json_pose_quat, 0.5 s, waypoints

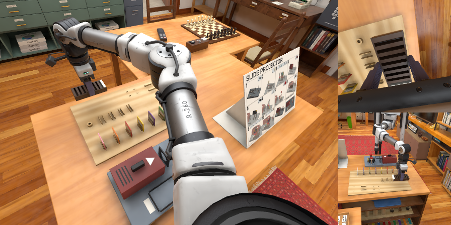R 876 168 110, 0 0 -100, 96 29 0, 57. Base. Camera 289 61 578, 61 -27 -75, -31 -95 9
{"arm": {"position": [0.876, 0.168, 0.110], "rotation": [0.001, 0.597, 0.802, 0.000], "gripper": 0.057}, "base": [0.000, 0.000, 0.000]}

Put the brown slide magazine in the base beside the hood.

{"arm": {"position": [0.874, 0.167, 0.110], "gripper": 0.047}, "base": [-0.005, -0.005, -0.002]}
